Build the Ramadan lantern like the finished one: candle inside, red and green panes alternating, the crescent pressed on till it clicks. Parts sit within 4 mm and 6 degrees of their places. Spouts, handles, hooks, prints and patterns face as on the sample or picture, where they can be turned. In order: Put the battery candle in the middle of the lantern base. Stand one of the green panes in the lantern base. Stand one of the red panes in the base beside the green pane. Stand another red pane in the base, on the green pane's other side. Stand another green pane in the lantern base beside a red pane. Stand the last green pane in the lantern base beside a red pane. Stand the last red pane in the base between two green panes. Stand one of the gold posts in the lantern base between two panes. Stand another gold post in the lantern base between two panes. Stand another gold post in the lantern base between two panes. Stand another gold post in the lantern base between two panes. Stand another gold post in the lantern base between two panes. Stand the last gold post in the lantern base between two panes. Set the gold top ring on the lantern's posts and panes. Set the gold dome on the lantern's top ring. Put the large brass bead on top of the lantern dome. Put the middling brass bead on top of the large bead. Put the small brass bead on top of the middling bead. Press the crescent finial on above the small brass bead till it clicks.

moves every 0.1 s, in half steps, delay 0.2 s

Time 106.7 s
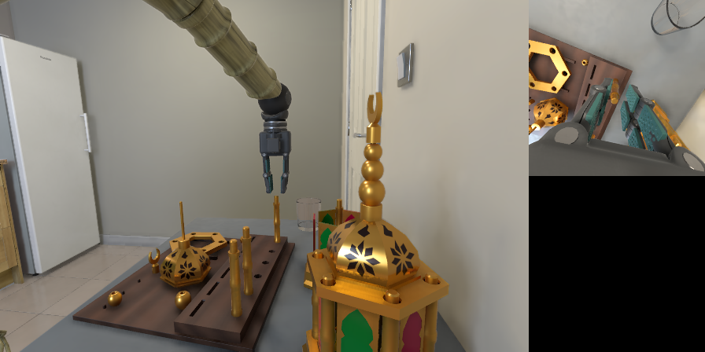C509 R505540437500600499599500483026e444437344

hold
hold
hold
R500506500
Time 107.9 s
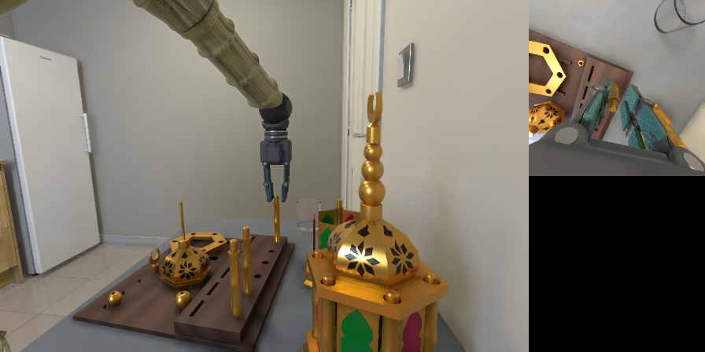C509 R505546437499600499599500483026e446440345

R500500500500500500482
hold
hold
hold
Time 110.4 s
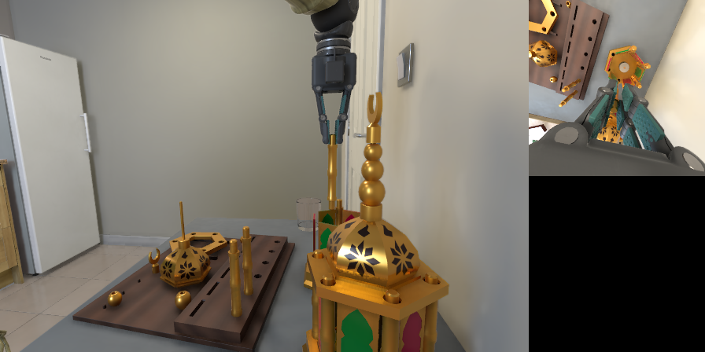C509 R534506386499600500599501483012e443430310

R506522489
R501512498
hold
hold
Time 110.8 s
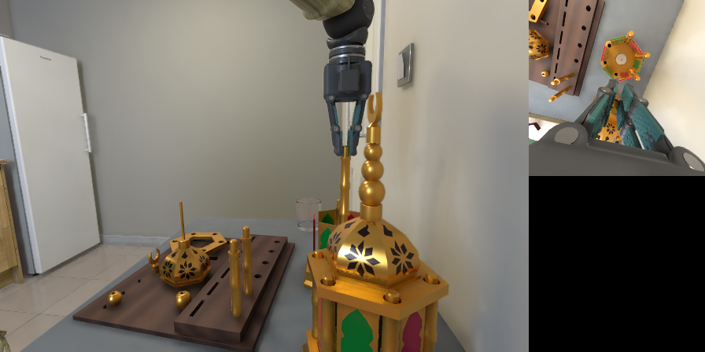C509 R536511382499600500599501483012e444432309

R497506501
R497516501
R498530499
R500544500
R500560500
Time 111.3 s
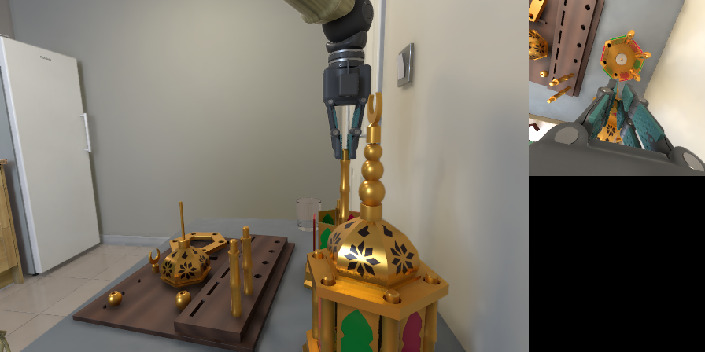C509 R536514382499600500599501483012e445433309

R499568502e514528496
R499570502e517532495
R498568499
R498556499
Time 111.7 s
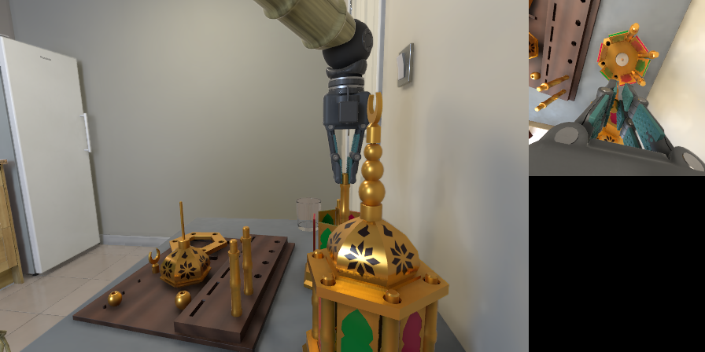C509 R536527382499600499599501483012e448439308

R499544502
R499530502
R499524502
R498524499
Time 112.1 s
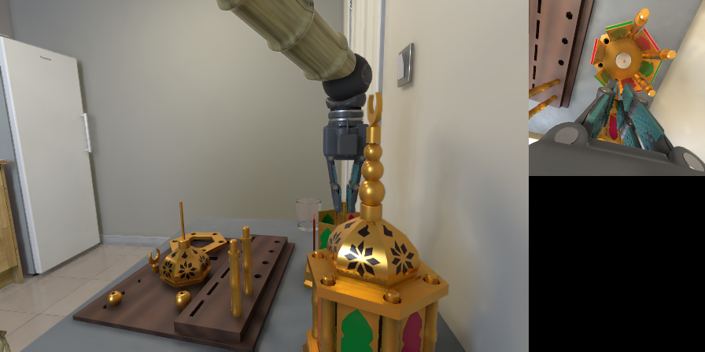C509 R536539382499600500599501483012e450443309

R498522499
R500514500
hold
hold
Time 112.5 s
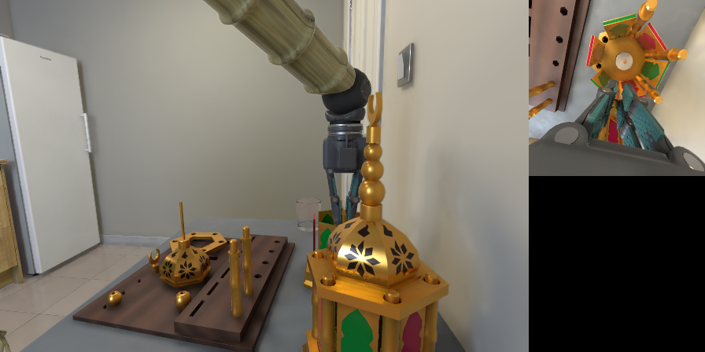C509 R536544382499600500599501483012e451445309

R499500502500500500510
R499500502500500500506
hold
hold
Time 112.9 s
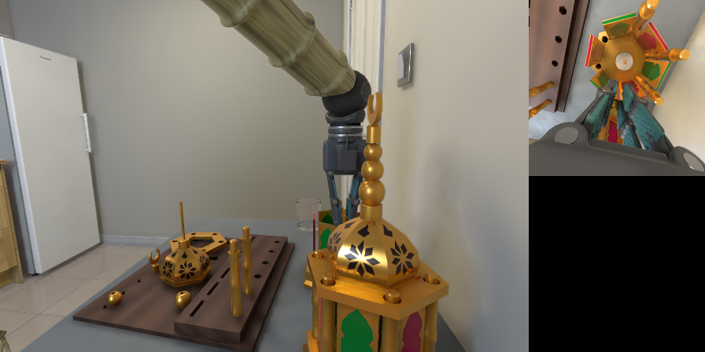C509 R536545382499600499599501483022e451445310

hold
hold
hold
R500480500500500500504
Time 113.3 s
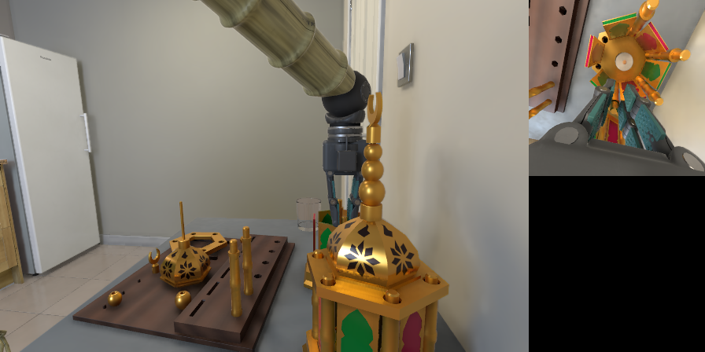C509 R536545383499600499599501483018e451445310

R494460498e493484491
R472448496e483466477
R445452493e472452465
R423464490e467446455
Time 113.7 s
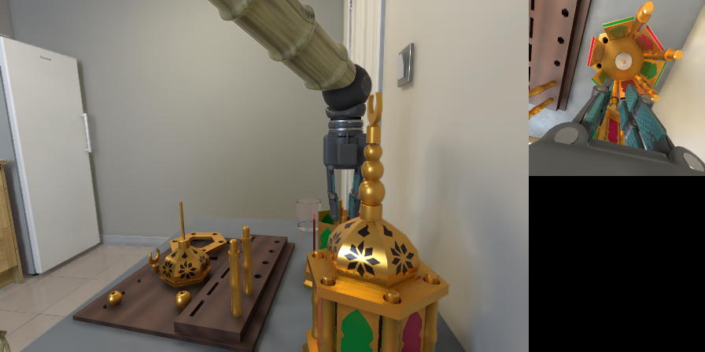C509 R535539382499600499599500483022e448441307

R407484487e465450450
R402498485e464454451
R401506487499500502504e466460456
R403508487e469464462
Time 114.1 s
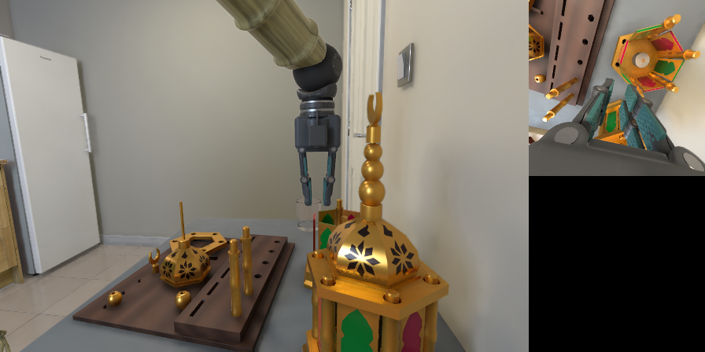C509 R517533380500600500599500483022e441429297

R407512487e472470465
R419516489e478478473
R437518493e485486482
R459520496
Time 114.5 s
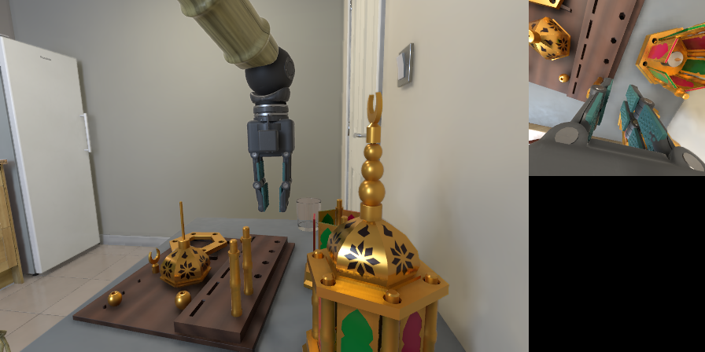C509 R497535377500600499599500484026e434422289

R478520497
R490512499
hold
hold
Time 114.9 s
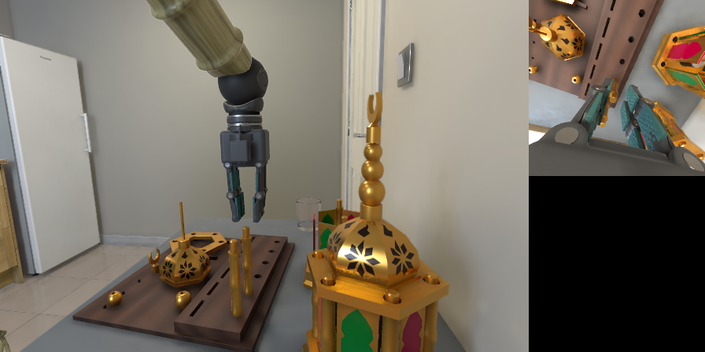C509 R489539376500600499599500484026e433421288

hold
R499506502
R502514501500498500500
R502522501
R500524500
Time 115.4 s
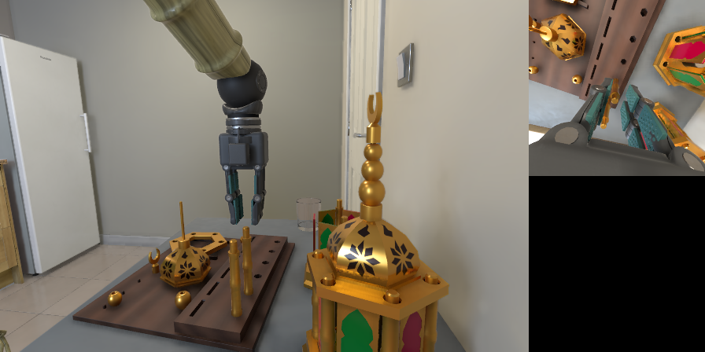C509 R489540376499600499599500484026e434422289

R497522501
R499516502
R500508500
hold
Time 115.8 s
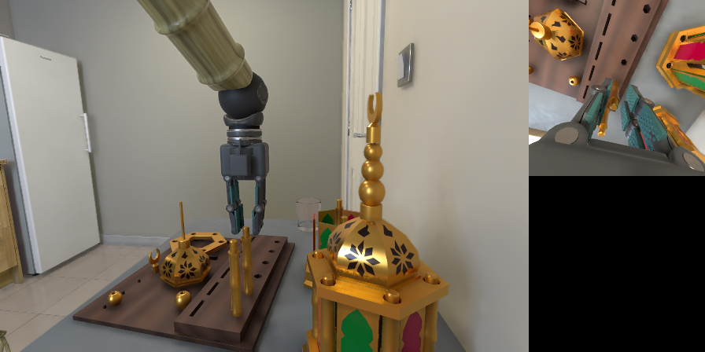C509 R489545376499600499599501484026e435424290

hold
R500500500500500500483
hold
hold
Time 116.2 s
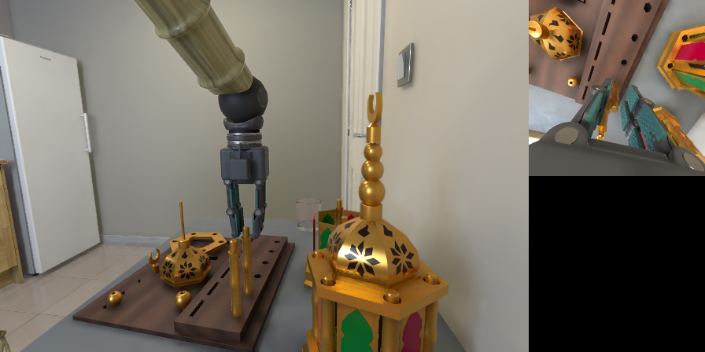C509 R489546376499600499599500484026e436424290

hold
hold
R500498500500500500497
R500498500500500500504
hold
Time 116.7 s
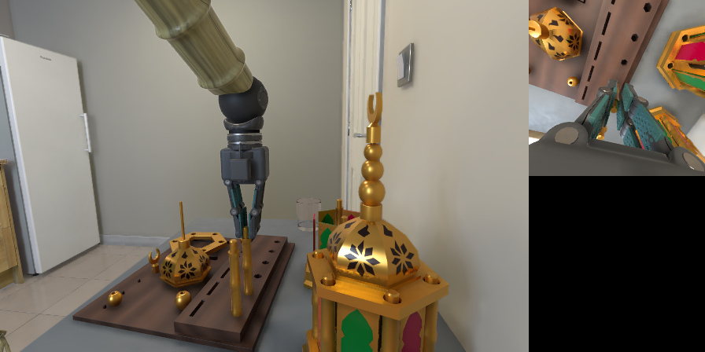C509 R489546376499600499599501484012e436424290

hold
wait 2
R497482501
R499462502e489490490
R504444506e486486491
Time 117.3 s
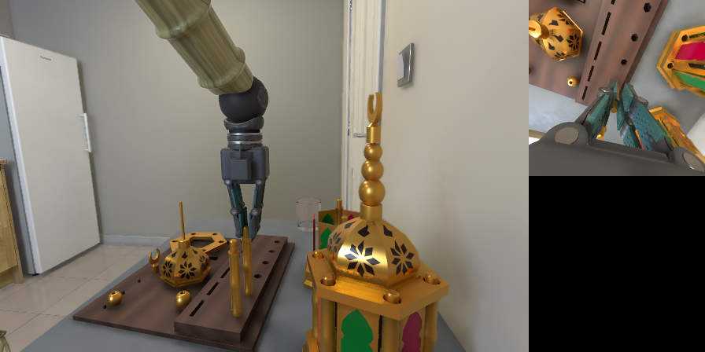C509 R489545376499600500599501484012e435423290

R514434513e487484500
R531430532e495486520
R547430546e506494538
R559438557e513500553
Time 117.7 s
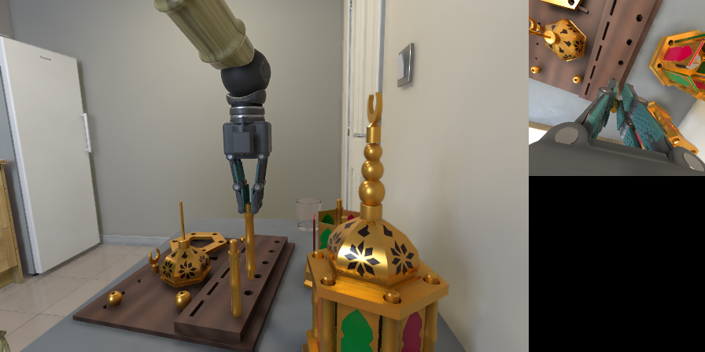C509 R493531379499600500599501484012e433420290

R564446560e519506562
R567452564e521514567
R569456564e522518571
R569460564e523522574
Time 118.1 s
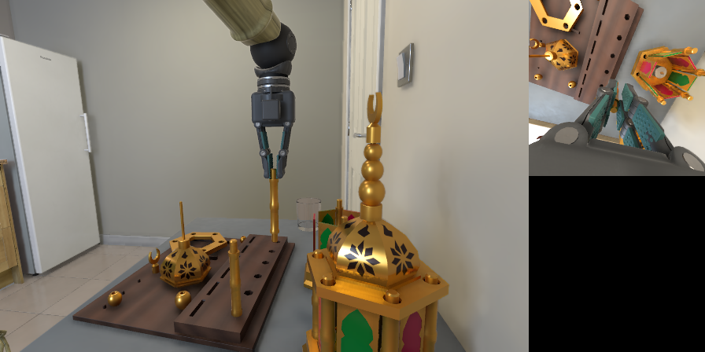C509 R507518392499600499599501484012e437422303

R567464562e520524575
R559474555e518526570
R547484546e516528558
R534496531
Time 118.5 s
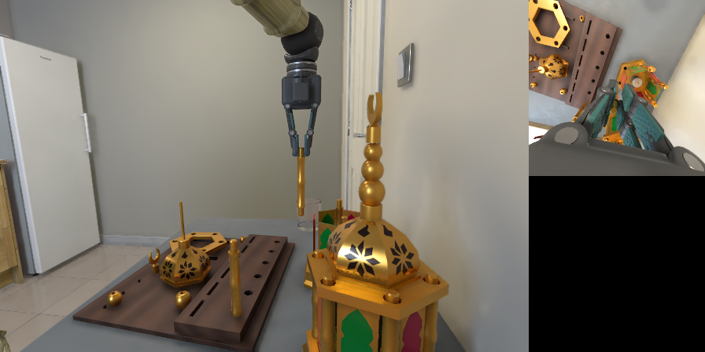C509 R521511405498600499599501484012e442428320

R521506518
R507506509
hold
R498498499
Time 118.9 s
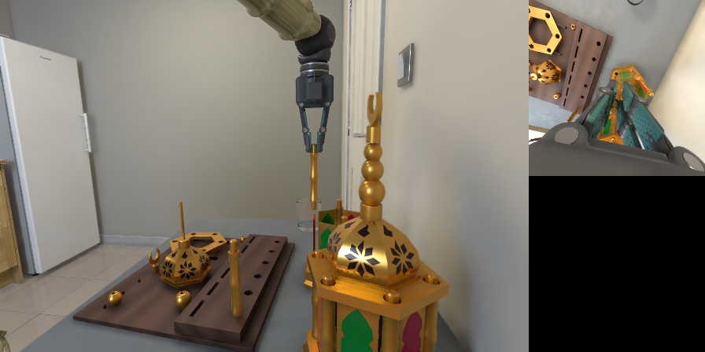C509 R526511410499600499599501484012e444432326

hold
hold
hold
R500506500
R500516500
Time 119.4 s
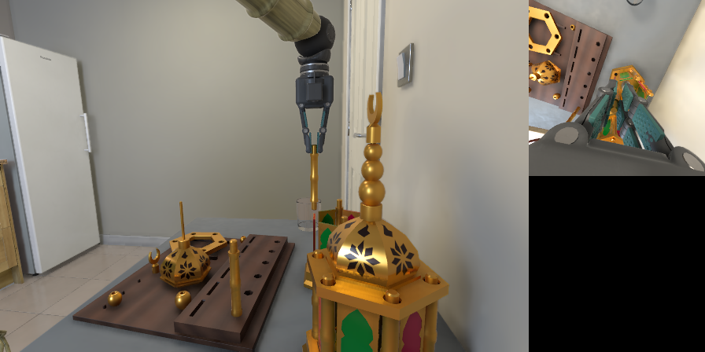C509 R526511410499600499599501484012e444431326

R500532500
R500544500
R500558500501502498500
R500568500e514526496
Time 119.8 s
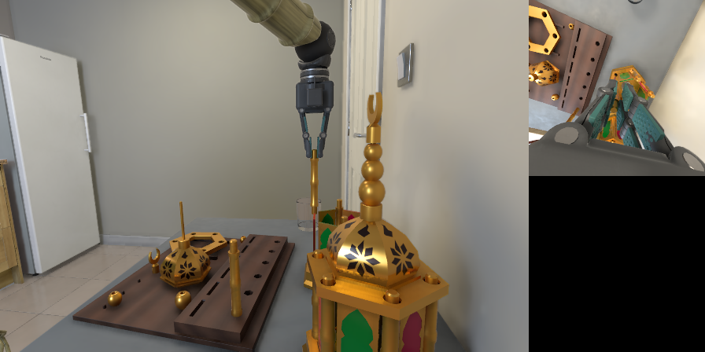C509 R526516410499600499599501484012e445434326

R498572499e517530500
R500570500e514528503
R500556500e513524505
R497542501e511520504
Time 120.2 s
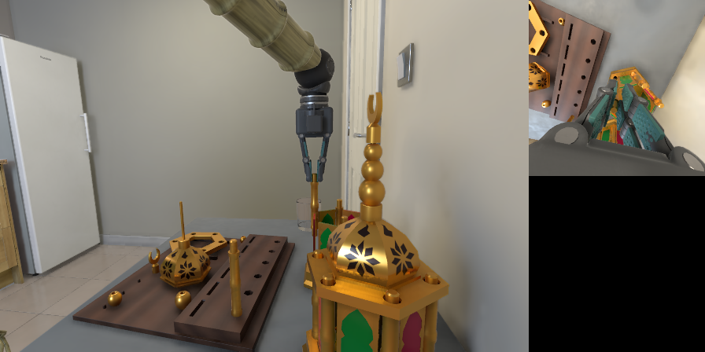C509 R527531410500600500599500483012e448439326

R497530501
R498526499
R500522500
R500522500
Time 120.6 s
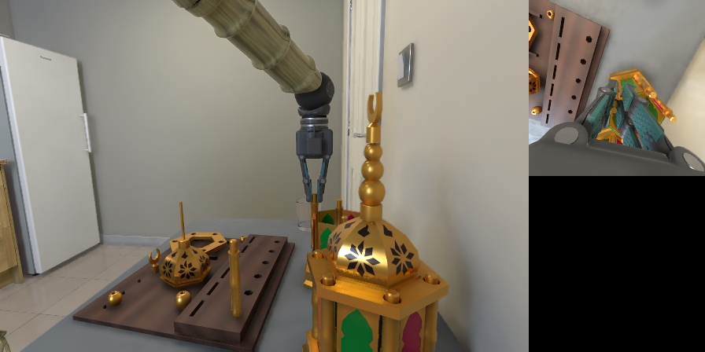C509 R526541410500600500599500483012e450443327

R500514500
hold
hold
R500500500500500500510
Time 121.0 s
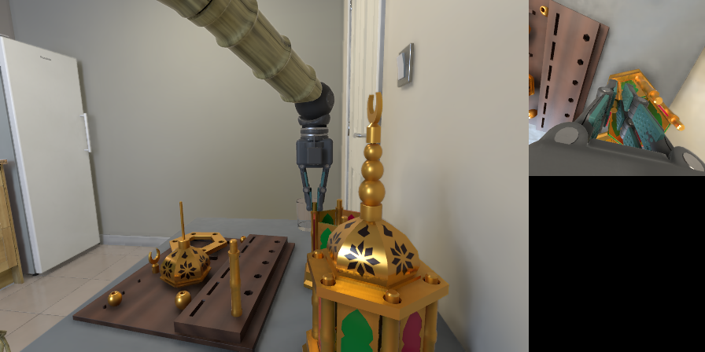C509 R526544410500600500599500483012e450444327

R500500500500500500507
hold
hold
hold
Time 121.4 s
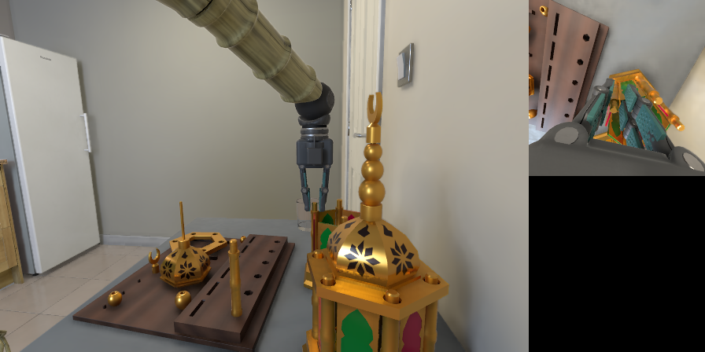C509 R526545410500600500599500483019e450444327

hold
hold
R499478502500500500503
R495456496
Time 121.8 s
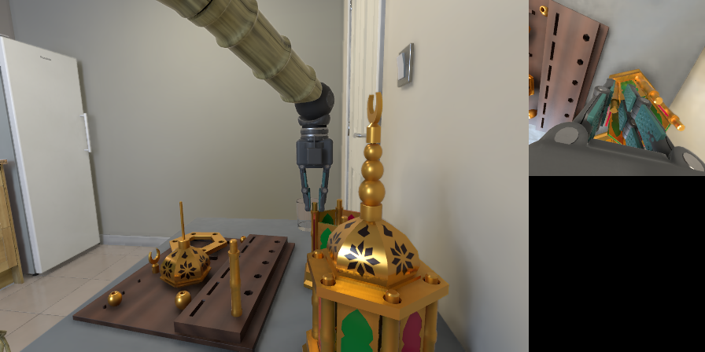C509 R526545410500600500599500483019e450444327

R477446475
R456450449e478450435
R442464431
R434480422499500502504
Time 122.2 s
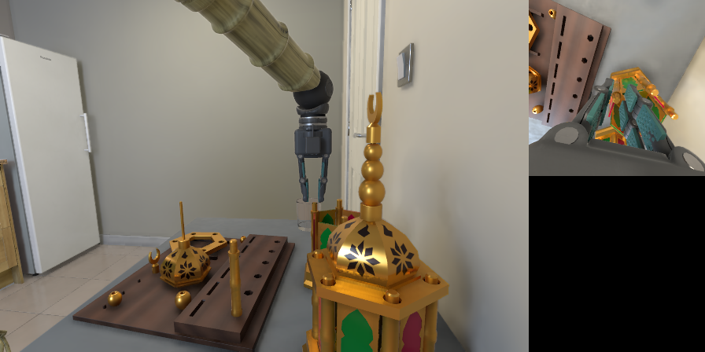C509 R523536406500600500599500483022e446436320

R431492419
R429496418e466464410
R428500415e466472410
R430502416499498502500e463474413
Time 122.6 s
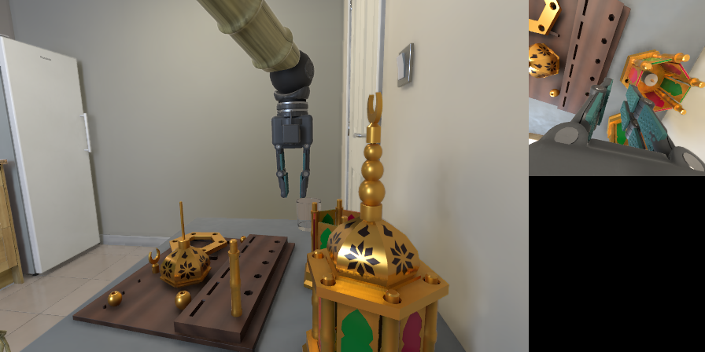C509 R509532389500600500599499483026e439425300

R431508419e461478417
R433512424e464484422
R442520431e470492434
R455526446e479498452
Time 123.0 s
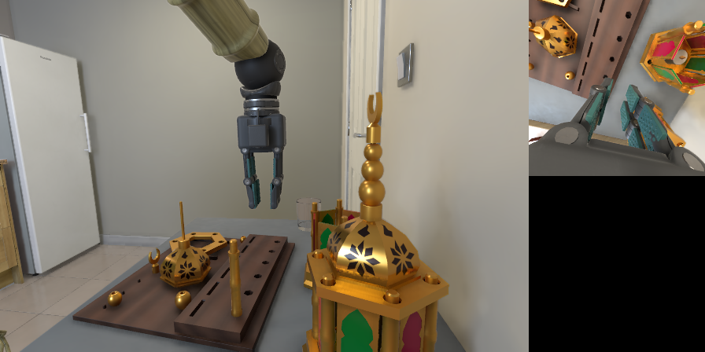C509 R494533371500600500599500484026e430420282

R471528467e490504473
R484524484e500506489
R493514495
hold
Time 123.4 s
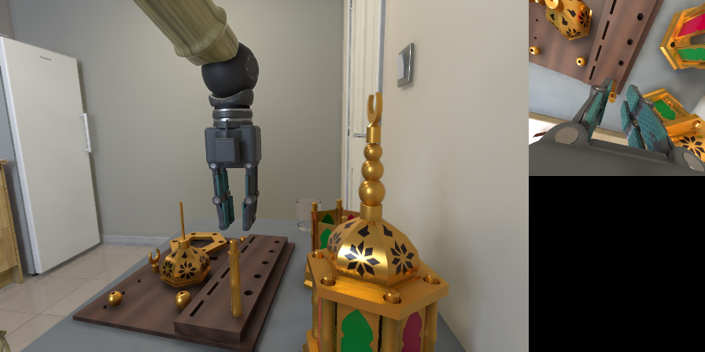C509 R485538361500600500599500484026e427421274

hold
hold
R499506502
R499514502
R500520500
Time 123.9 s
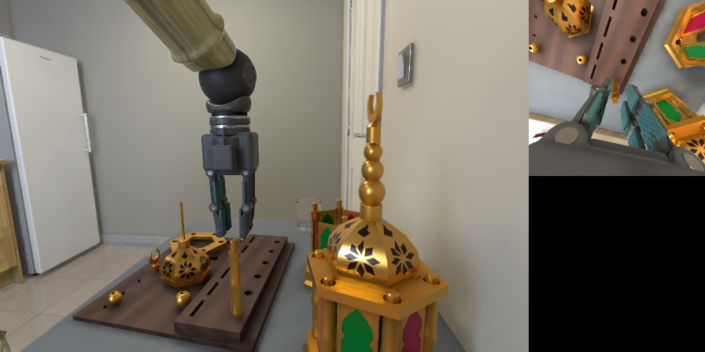C509 R485540360500600499599500484026e428421275

R500524500
R500522500
R499516502
R499508502
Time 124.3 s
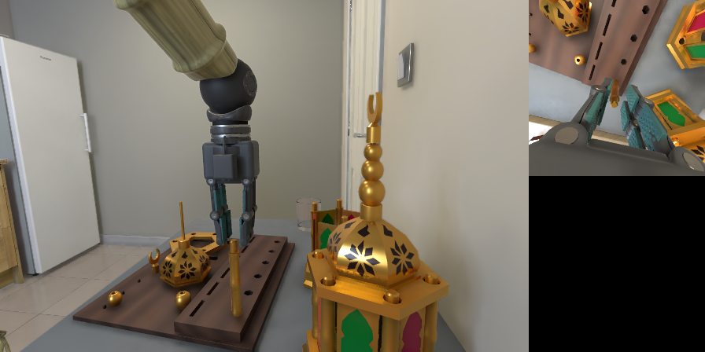C509 R485544360500600499599500484026e429422276

hold
hold
R500498500500500500483
hold
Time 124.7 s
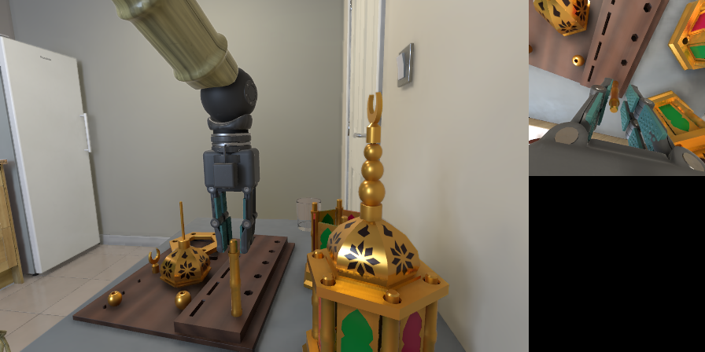C509 R485546361500600499599500484026e430423276

hold
hold
hold
R500500500500500500496
hold
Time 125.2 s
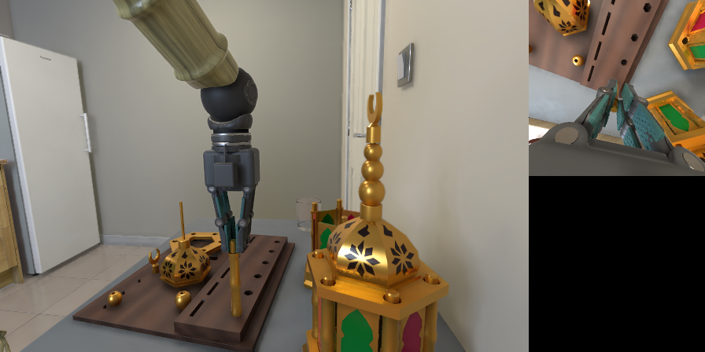C509 R485546361500600499599500484012e430423276

hold
R499482502
R499464502e488490492
R506448508e487488493
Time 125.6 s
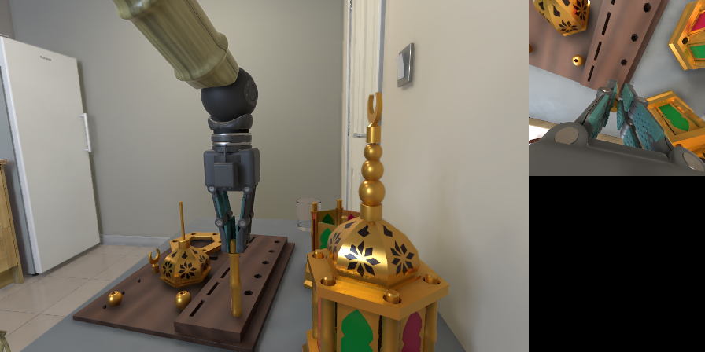C509 R485545361499600500599501484012e429422276

R517440517e492486506
R537436534e502488526
R553436548e513492543
R563440556e519498553
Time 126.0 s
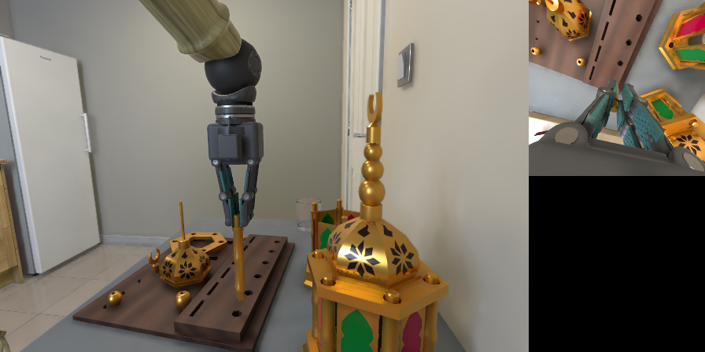C509 R489532364499600499599500484012e428419277

R567446557e522502559
R569450558e523506561
R568452560e524508565
R566456559e525512568
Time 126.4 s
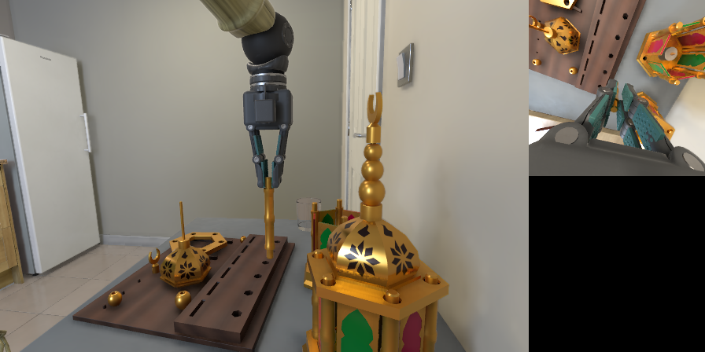C509 R504520377499600499599501484012e433420290

R564458559e523516567
R558468552e521518562
R549480542e519518553
R532492528
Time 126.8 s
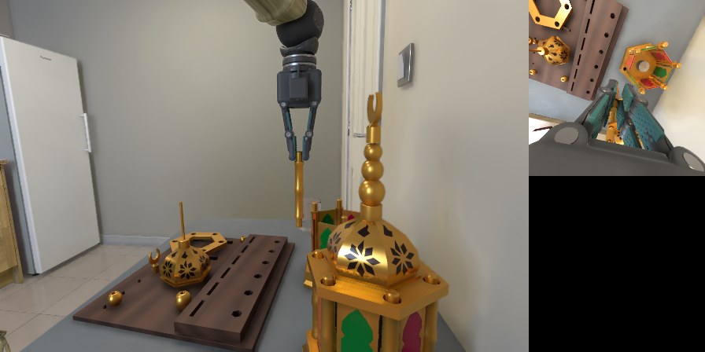C509 R518511389499600499599501484012e438424305

R519502517
R508504507
hold
hold
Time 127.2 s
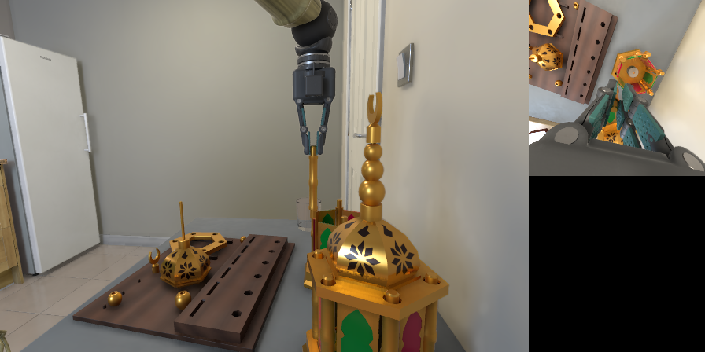C509 R523511393499600499599501484012e441426311

hold
hold
R500508500
R500518500
R500530500
